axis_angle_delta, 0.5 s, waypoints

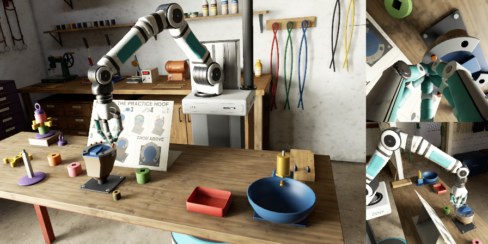R 585 -243 179, -1 0 -100, 5 -100 0, 7, tips 0 -11 147, 12 -4 148, 6 9 148, -8 10 147, -11 -3 147. Base. Camera 1463 436 596, -87 -37 -33, -36 93 -9

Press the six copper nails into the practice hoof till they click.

position: 0.0 0.0 -0.9; rotation: -0.16 -0.99 0.02 0.4; gripper: 0.0; thumb: 0.0 0.9 -0.3; index: -1.1 0.3 -0.4; middle: -0.8 -1.2 -0.2; ring: 0.7 -0.9 -0.4; little: 1.2 0.4 -0.2
base: 0.0 0.0 0.0
